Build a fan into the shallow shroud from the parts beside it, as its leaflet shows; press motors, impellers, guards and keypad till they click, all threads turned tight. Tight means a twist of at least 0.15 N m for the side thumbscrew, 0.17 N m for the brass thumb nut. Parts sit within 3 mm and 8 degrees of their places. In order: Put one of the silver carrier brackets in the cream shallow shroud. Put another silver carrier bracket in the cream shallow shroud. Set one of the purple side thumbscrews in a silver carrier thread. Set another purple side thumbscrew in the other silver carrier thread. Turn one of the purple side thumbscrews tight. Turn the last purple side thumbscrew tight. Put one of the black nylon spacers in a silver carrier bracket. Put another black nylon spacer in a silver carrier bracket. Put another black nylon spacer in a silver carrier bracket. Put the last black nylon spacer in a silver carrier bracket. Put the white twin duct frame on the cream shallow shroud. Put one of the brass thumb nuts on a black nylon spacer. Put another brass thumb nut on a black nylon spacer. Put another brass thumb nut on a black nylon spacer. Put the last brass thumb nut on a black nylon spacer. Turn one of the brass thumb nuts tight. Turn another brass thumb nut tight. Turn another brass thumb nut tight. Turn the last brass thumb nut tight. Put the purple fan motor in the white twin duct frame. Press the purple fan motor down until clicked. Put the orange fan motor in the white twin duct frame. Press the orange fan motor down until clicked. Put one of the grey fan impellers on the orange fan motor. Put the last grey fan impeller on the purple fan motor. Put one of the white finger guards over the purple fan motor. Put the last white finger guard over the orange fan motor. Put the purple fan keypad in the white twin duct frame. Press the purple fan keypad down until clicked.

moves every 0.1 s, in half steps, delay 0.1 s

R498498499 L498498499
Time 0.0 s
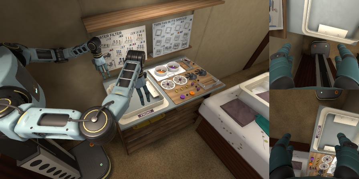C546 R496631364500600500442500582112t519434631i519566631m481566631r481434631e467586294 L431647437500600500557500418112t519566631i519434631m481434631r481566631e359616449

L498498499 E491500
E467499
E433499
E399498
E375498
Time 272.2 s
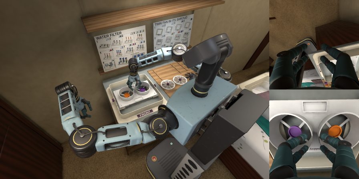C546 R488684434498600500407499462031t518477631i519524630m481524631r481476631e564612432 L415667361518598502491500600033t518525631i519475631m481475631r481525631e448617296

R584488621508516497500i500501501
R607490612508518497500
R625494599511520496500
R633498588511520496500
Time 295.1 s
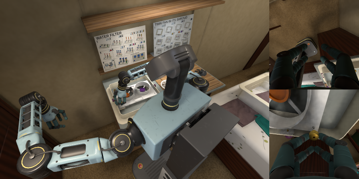C546 R459689395471594482554500416018t518483631i519517631m481506627r481494627e547630430 L381667346518598502491500600033t518525631i519475631m481475631r481525631e413618280

hold
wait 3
R504498500
hold
hold
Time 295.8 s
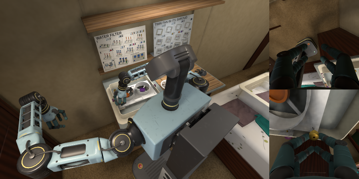C546 R459689395471594481554500416018t518483631i519517631m481506627r481494627e548631430 L380667346518598502491500600033t518525631i519475631m481475631r481525631e413618281

hold
R502506501
R501514503t500510497
R502518501
R504514502
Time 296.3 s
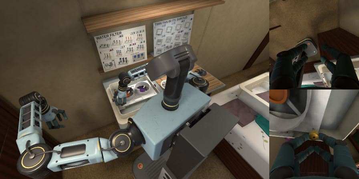C546 R459690396471594481554500416018t518483631i519517631m481506627r481494627e548631430 L380667346518598502491500600033t518525631i519475631m481475631r481525631e413618281

R504512500
R504510500i500483494m500497499r500503499
R503506499
hold
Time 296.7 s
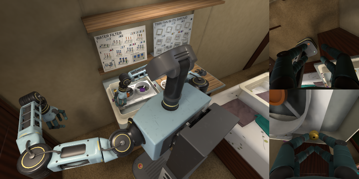C546 R459693395471594481554500416018t518483631i519517631m481507627r481494627e548632430 L380667346518598502491500600033t518525631i519475631m481475631r481525631e413618281

hold
R502502501501504498500
R502500501501510498500
R501500503502528496500
R500500504503546495500
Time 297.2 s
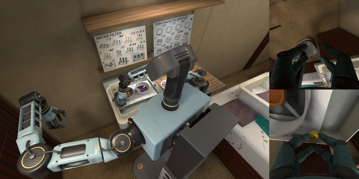C546 R459693396471594482553500415018t518483631i519517631m481507627r481494627e547632429 L381667346518598502491500600033t518525631i519475631m481475631r481525631e413618281

R498502508504574488500
R496502512504598484500
R498502513502612487500e462474483
R502502514499616497500t501507498i500487495m500498499r500502499e471480487
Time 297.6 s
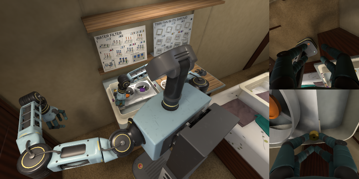C546 R458693397473596494518500402018t518483631i519517632m481507627r481494627e544630428 L381667346518598502491500600033t518525631i519475631m481475631r481525631e413618281

R507500513502602510500t500502500i500496499m500499500r500501500e486486493
R509498509505582516500t500499500i500501500m500501500r500499500 Le501490503
R509500505506554514500t500497500i500503500m500503500r500497500
R506500501504530511500t500495500i500504500m500505500r500495500
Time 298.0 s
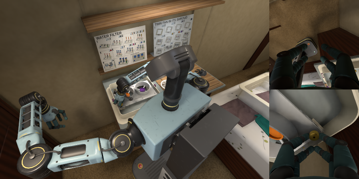C546 R459693400473596512459500409020t518482631i519518632m481507628r481493628e541627427 L381667346518598502491500600033t518525631i519475631m481475631r481525631e413618281

R504500500502516505500t500493500i500505499m500511502r500489502
R504498500501508503500t500497500m500511503r500488503
R503498499i500502500m500510503r500490503
R503498499500498500500r500494502
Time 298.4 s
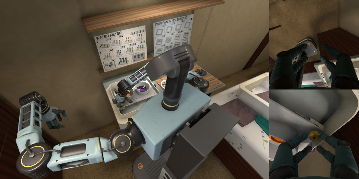C546 R459693400471594518446499416031t518476631i519523631m481516629r481484629e541626427 L380667346518598502491500600033t518525631i519475631m481475631r481525631e413617281

Ri500499500m500504501r500496501
hold
hold
R503478499
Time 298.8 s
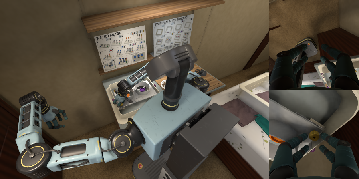C546 R459693400471594518446499416031t518477631i519524631m481522631r481478631e541626427 L380667346518598502491500600033t518525631i519475631m481475631r481525631e413617281

R504456500500498500500t500499500i500501500m500502500r500498500
R521434504501492498500
R540428509502482496500
R577432521500464491500
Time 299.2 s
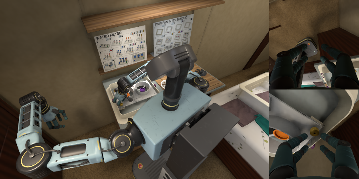C546 R460687400471594517448500415032t518476631i519524631m481524631r481476631e542624427 L380667346518598502491500600033t518525631i519475631m481475631r481525631e413617281

R608440530500448487500
R635456539499434484500
R647468541500426482500
R652480541499422484500
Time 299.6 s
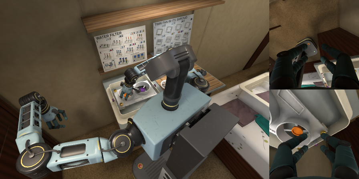C546 R475677405473596511471503404032t518476631i519524631m481524631r481476631e558619433 L380667346518598502491500600033t518525631i519475631m481475631r481525631e413617281

R652488541498420486500
R654494542497420487500
R654500542496420491500
R654504542495420493500
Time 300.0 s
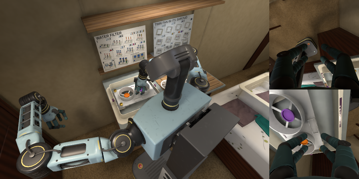C546 R500674412478598499516503401032t518476631i519524631m481524631r481476631e585621434 L381667346518598502491500600033t518525631i519475631m481475631r481525631e413617281

R654508542494422495500
R654510542493424496500
R654514540492426498500
R654518542493428501500
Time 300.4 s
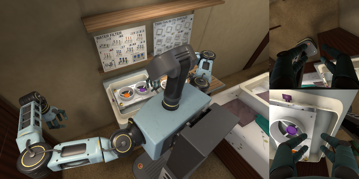C546 R525675419484598487558499419032t518476631i519524631m481524631r481476631e611625425 L381667346518598502491500600033t518525631i519475631m481475631r481525631e413617281

R652522541492430503500
R652526541491434504500
R652528541491436504500
R650532540490442506500e550510429 Le499500502
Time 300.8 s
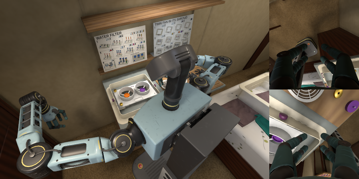C546 R550678426489597477586497449032t518476631i519524631m481524631r481476631e628627410 L381667346518598502491500600033t518525631i519475631m481475631r481525631e413617281

R648536539490448506500e538510439
R637540536493456505500e528510449
R625542532494466504500
R604540526497476501500
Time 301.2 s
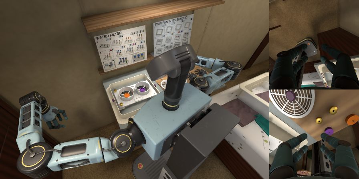C546 R575684433493595469597500477032t518476631i519524631m481524631r481476631e635628399 L381667346518598502491500600033t518525631i519475631m481475631r481525631e413617281

R580534518497486501500
R551524510
hold
hold
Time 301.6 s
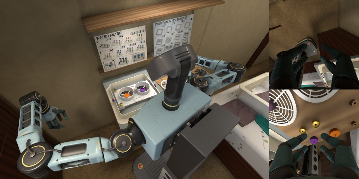C546 R589690437495594466599501488032t518476631i519524631m481524631r481476631e637628395 L381667346518598502491500600033t518525631i519475631m481475631r481525631e413617281

R503500499
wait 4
R499498497
hold
hold
